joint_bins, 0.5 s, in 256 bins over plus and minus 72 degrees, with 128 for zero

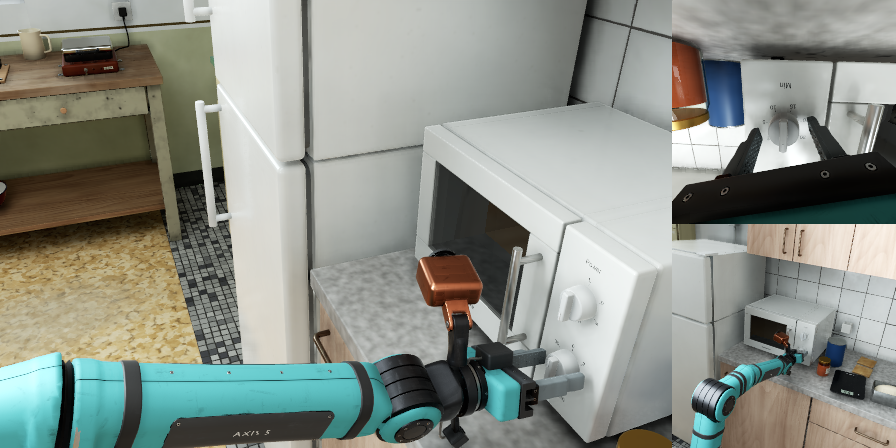R joints 18 11 98 15 -15 -29, 932 -292 48, 93 -36 -9, 33 91 -26, 64. Camera 324 -563 607, 56 66 -49, 76 -65 0

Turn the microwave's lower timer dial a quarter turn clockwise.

128 128 128 128 128 128 147
